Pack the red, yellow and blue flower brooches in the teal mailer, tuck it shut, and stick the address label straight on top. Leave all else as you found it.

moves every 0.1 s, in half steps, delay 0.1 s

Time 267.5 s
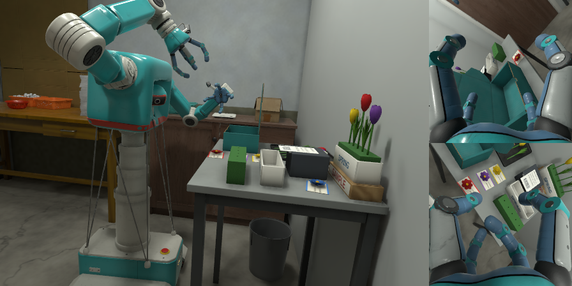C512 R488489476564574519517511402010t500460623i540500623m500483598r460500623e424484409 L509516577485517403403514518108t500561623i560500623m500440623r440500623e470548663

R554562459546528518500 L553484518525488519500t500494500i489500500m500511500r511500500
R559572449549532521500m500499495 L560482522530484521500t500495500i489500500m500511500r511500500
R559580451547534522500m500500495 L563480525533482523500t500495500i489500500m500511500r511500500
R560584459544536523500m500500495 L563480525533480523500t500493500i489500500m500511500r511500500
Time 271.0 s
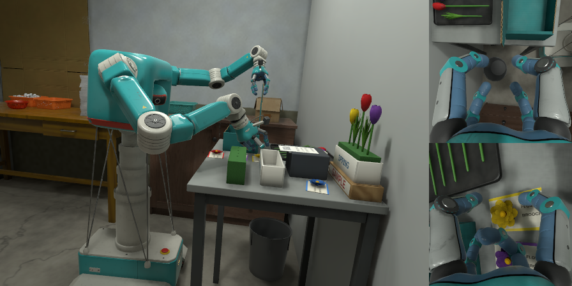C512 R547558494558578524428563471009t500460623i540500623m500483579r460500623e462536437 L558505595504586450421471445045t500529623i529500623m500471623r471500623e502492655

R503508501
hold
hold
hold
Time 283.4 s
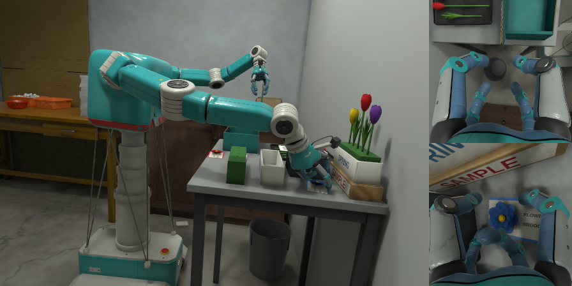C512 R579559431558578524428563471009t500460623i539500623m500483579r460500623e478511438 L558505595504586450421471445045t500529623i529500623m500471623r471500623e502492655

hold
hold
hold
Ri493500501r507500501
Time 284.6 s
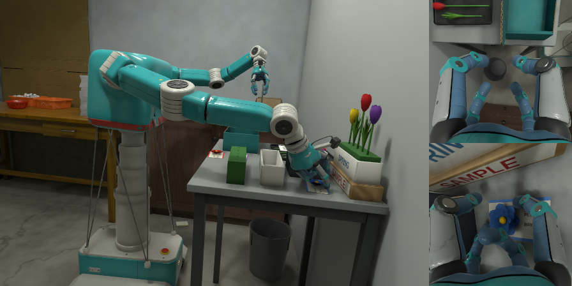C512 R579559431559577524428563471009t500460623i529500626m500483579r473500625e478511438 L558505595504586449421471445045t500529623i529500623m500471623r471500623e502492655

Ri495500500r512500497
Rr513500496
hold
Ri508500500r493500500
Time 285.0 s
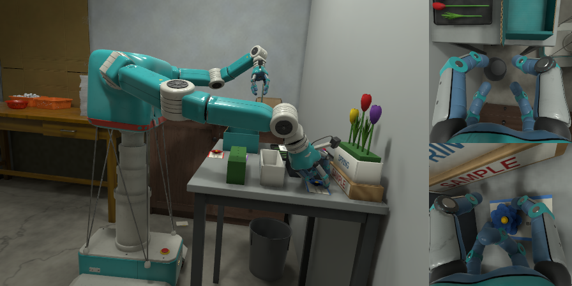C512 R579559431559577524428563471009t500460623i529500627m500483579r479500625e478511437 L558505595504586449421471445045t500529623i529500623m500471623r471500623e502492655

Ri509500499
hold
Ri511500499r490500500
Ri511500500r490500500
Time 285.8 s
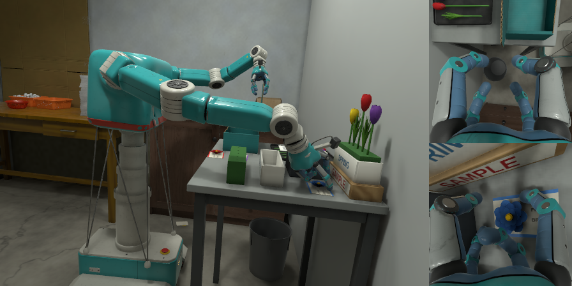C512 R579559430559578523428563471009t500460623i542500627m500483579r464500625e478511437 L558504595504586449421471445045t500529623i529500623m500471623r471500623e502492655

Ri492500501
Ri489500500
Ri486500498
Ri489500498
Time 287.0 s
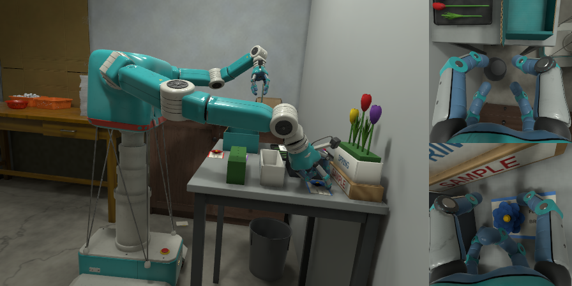C512 R579559431559578524428563471009t500460623i541500626m500483579r464500625e478511438 L558504595504586449421471445045t500529623i529500623m500471623r471500623e502492655

Ri497500501
R497494499
R498486501i497500501
R496484499i497500501
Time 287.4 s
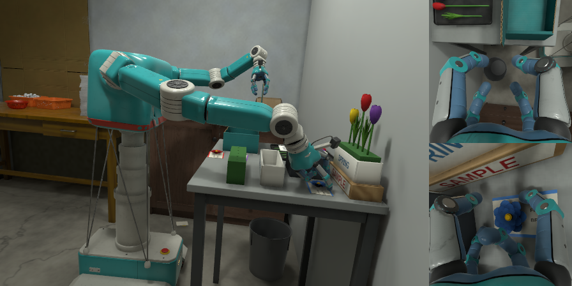C512 R579559430558578523428563471009t500460623i540500627m500483579r464500625e478511437 L558505595504586450421471445045t500529623i529500623m500471623r471500623e502492655

R494490494i496500499r499500500
R493500492i502500499r499500499
R494506496r498500499
R495504497i503500499
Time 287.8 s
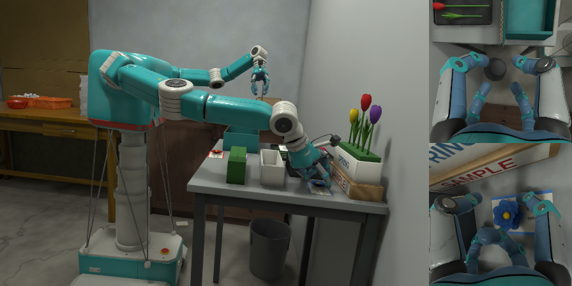C512 R578558429558578524428563471009t500460623i538500627m500483579r464500624e477511436 L558505595504586450421471445045t500529623i529500623m500471623r471500623e502492655

Ri503500499
Rr499500499
Ri501500499
Rr503500499
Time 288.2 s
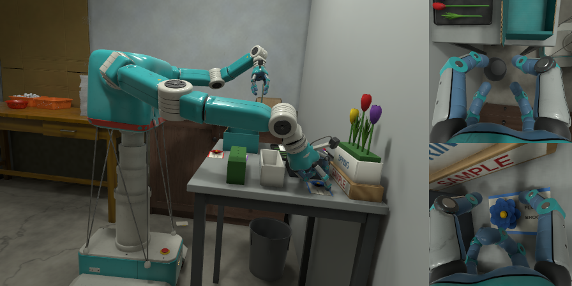C512 R577559429558578524428563471009t500460623i541500626m500483579r462500623e477511436 L558505595504586450421471445045t500529623i529500623m500471623r471500623e502492655

Ri493500499r503500501
Ri494500500r503500501
Rr503500501
Ri495500500r503500501
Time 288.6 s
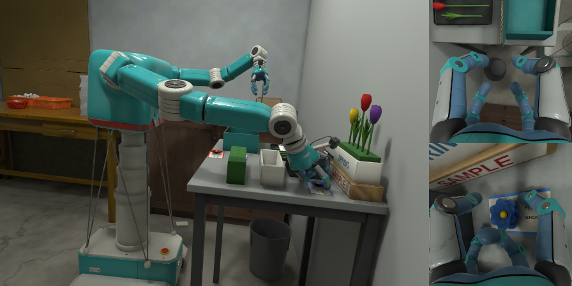C512 R577559429558578524428563471009t500460623i536500625m500483579r465500624e477511436 L558505595504586450421471445045t500529623i529500623m500471623r471500623e502492655

Ri495500500r503500501
Ri495500500r503500501
Ri495500500r504500500
Ri495500500r505500500
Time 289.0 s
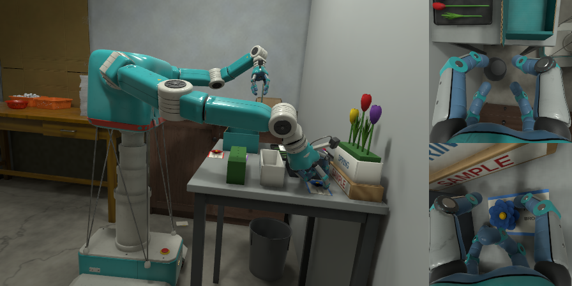C512 R577559429558578524428563471009t500460623i531500625m500483579r468500625e477511436 L558505595504586450421471445045t500529623i529500623m500471623r471500623e502492655

Ri495500500r505500500
Ri494500499r505500500
Ri494500499r505500499
Ri494500499r506500499
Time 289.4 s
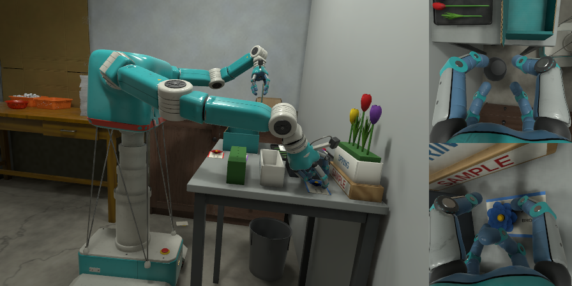C512 R577559429558578524428563471009t500460623i527500625m500483579r472500625e477511436 L558505595504586450421471445045t500529623i529500623m500471623r471500623e502492655

Rr506500499
R498484501
R498464501
R494444496500502500500
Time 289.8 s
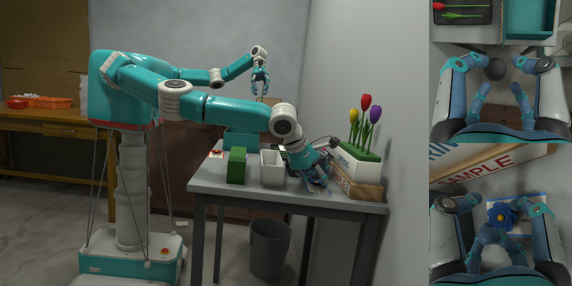C512 R577557429558578524428563471009t500460623i526500625m500483579r473500625e476510435 L558505595504586450421471445045t500529623i529500623m500471623r471500623e502492655

R485434494502506499500
R468422492504512501500
R446416495507516502500
R427416510509520503500
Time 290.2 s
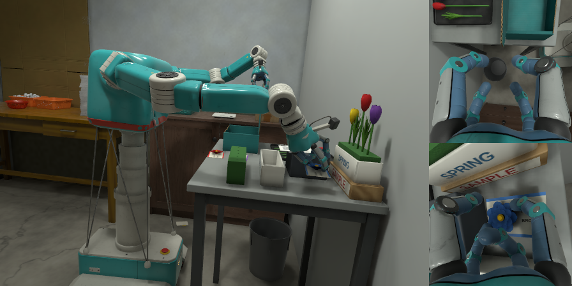C512 R572542428559578521426563477009t500460623i526500625m500483579r473500625e467502425 L558505595504586450421471445045t500529623i529500623m500471623r471500623e502492655

R414424527509522503500
R410436545508522504500
R410446560508522506500
R414458571509522508500
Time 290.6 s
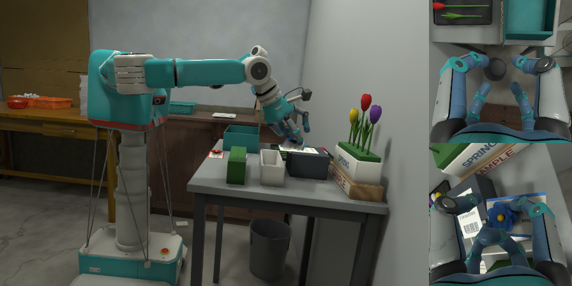C512 R554527435560578516422562493009t500460623i526500625m500483579r473500625e449492414 L558505595504586450421471445045t500529623i529500623m500471623r471500623e502492655

R417468580509524508500
R422474589507526508500
R429480597507526508500
R437488603505528509500
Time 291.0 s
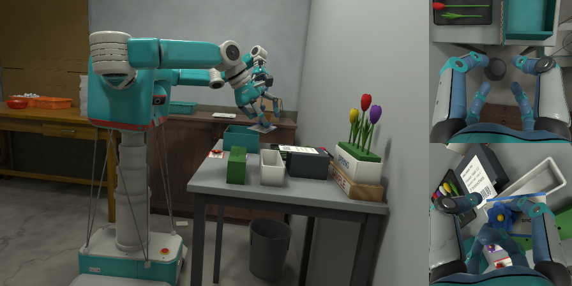C512 R536521452557581508418557511009t500460623i526500625m500483579r473500625e443485413 L558504595504586450421471445045t500529623i529500623m500471623r471500623e502492655

R445496607506530511500
R455500612506530511500
R463504616504530511500
R474508618501532510500
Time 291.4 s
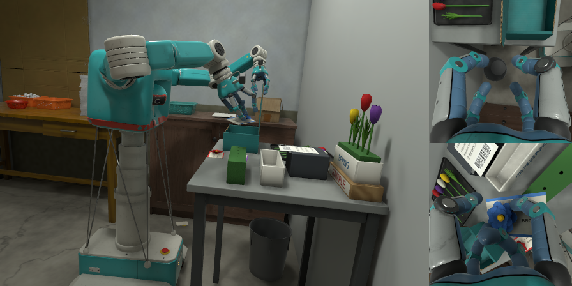C512 R525522476552586499419550531009t500460623i526500625m500483579r473500625e460490420 L558505595504586450421472445045t500529623i529500623m500471623r471500623e502492655

R487512618501534510500e625518595
R502514620499536511500e617484611
R514516618497536511500e603450624
R529518611496536512500e584440630
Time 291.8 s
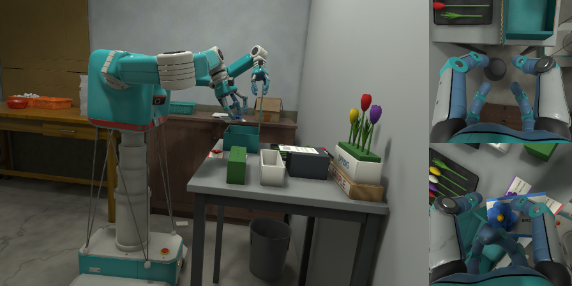C512 R523525501543589486426543551009t500460623i526500625m500483579r473500625e485487443 L558505595504586450421472445045t500529623i529500623m500471623r471500623e502492655

R543516604495536510500e566446634
R546510592496534508500e549462627
R539504578496530506500e529468613
R527500561495524504500e517480589
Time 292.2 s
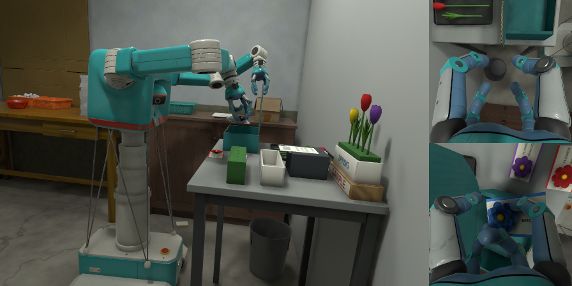C512 R532529523530591473438540568009t500460623i526500625m500483579r473500625e497477471 L558505595504586450421472445045t500529623i529500623m500471623r471500623e502492655

R516496543497516503500e509490565
R506496525499508503500e504496537
Re502502512
R498496501501500497500
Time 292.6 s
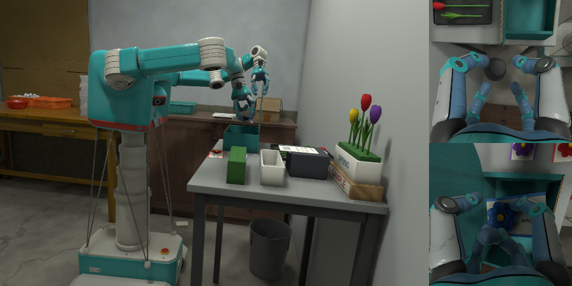C512 R535529531524591467445541573009t500460623i526500625m500483579r473500625e498476481 L558505595504586450421471445045t500529623i529500623m500471623r471500623e502492655

hold
R498498501500500500500
R501512496500502500500
R499532490500504500500
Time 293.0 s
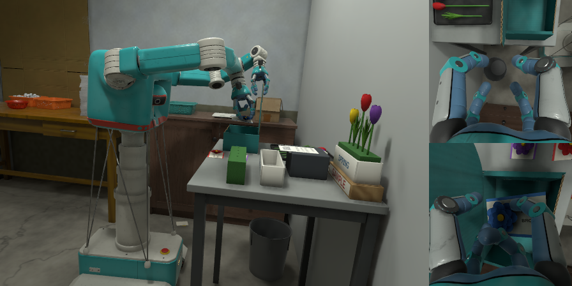C512 R535529531525591468445541573009t500460623i526500625m500483579r473500625e498477480 L558505595504586450421471445045t500529623i529500623m500471623r471500623e502492655

R498554488500504500500
R499568492500504500500
R499570496
R499560498
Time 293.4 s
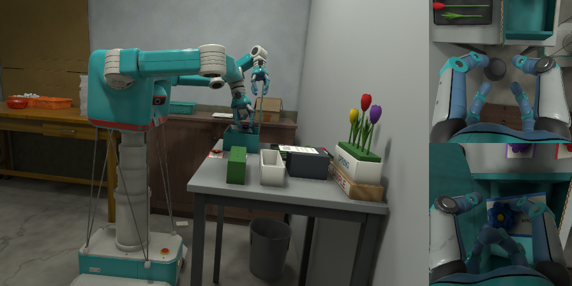C512 R536542529523591467447541575009t500460623i526500625m500483579r473500625e499485479 L558505595504586450421471445045t500529623i529500623m500471623r471500623e502492655

R497548499
R496540501
R498532501
R500528500
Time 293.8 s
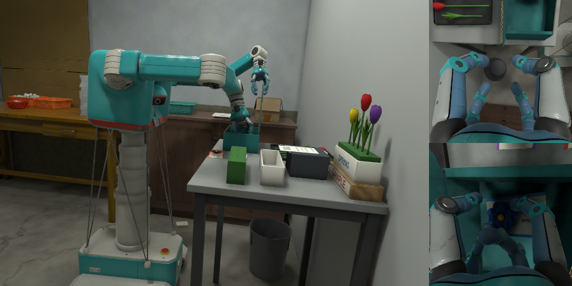C512 R536553529523591467448541575009t500460623i526500625m500483579r473500625e499490480 L558505595504586450421471445045t500529623i529500623m500471623r471500623e502492655

R500518500
hold
hold
Ri502500500r498500500
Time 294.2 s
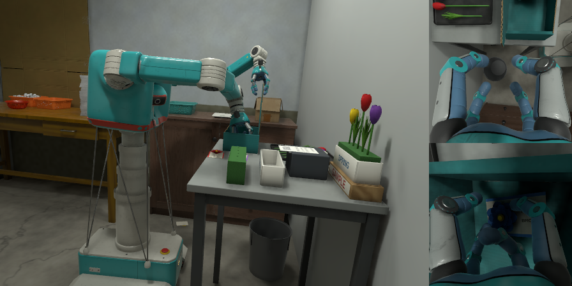C512 R536557529523591467448541575009t500460623i526500625m500483579r473500625e499492480 L558505595504586450421471445045t500529623i529500623m500471623r471500623e502492655

Ri505500500r494500500
hold
Ri505500500r495500500
Ri503500499r497500499
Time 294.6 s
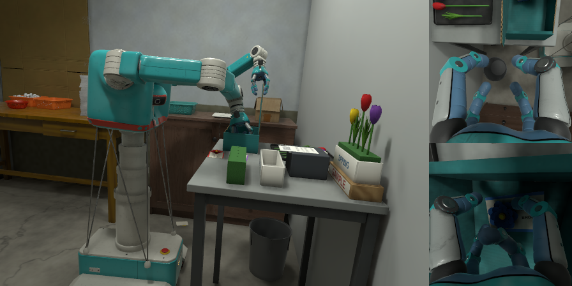C512 R536557529523591467448541575009t500460623i530500625m500483579r468500626e499492480 L558505595504586450421471445045t500529623i529500623m500471623r471500623e502492655

Ri503500499r497500499
Ri503500499r497500499
Ri503500499r497500499
Ri504500499r497500499
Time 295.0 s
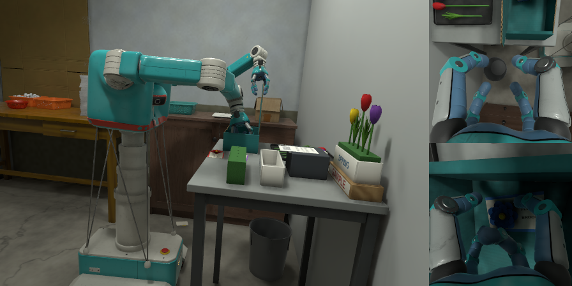C512 R536557529523591467448541575009t500460623i534500624m500483579r465500625e499492480 L558505595504586450421471445045t500529623i529500623m500471623r471500623e502492655

Ri504500499r496500499
Ri505500499
hold
R498494501
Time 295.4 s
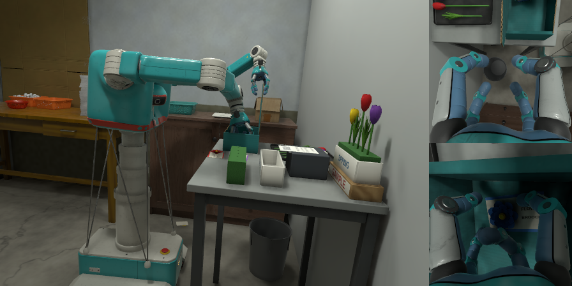C512 R536557529523591467448541575009t500460623i538500623m500483579r461500624e499492480 L558505595504586450421471445045t500529623i529500623m500471623r471500623e502492655

R498478501
R497456499
R497434499500498500500
R492420503501494504500
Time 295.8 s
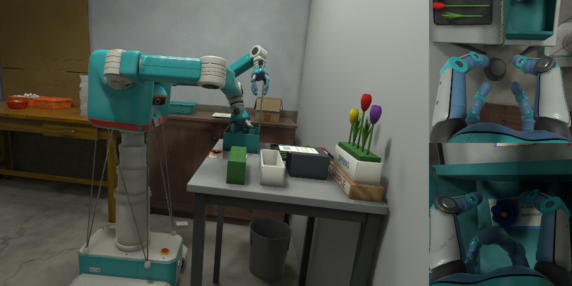C512 R536550529524591467447541575009t500460623i540500623m500483579r460500623e499487479 L558505595504586450421471445045t500529623i529500623m500471623r471500623e502492655

R472414510507476515500
R449414511514454523500
R423434492516440522500
R409460467515434518500
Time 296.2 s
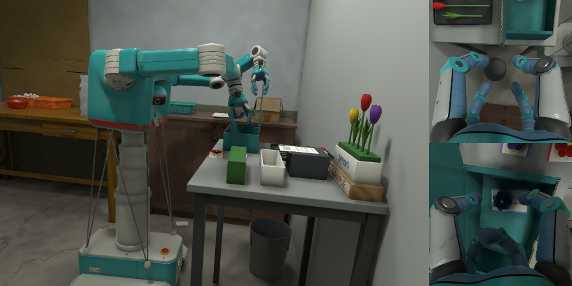C512 R528533530520596479426529561009t500460623i540500623m500483579r460500623e496479470 L558505595504586449421471445045t500529623i529500623m500471623r471500623e502492655

R415494442512430511500
R430520424511428503500
R446538415509426495500
R460546418504428488500
